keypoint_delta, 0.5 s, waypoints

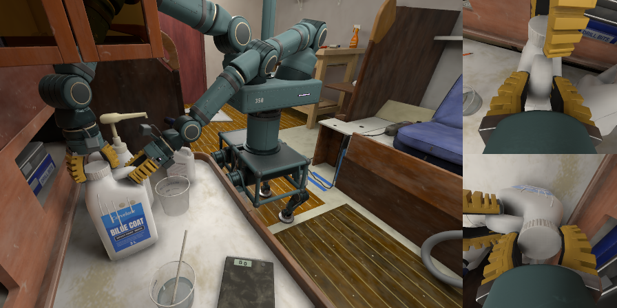R -344 298 449, 0 100 0, -60 0 -80, 54. L -277 334 492, -73 46 -50, -56 1 83, 30. Camera 592, 0 49 87, 100 0 0

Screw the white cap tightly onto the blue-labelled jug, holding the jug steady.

R500500500494500491506500509 L500500500514500479486500521
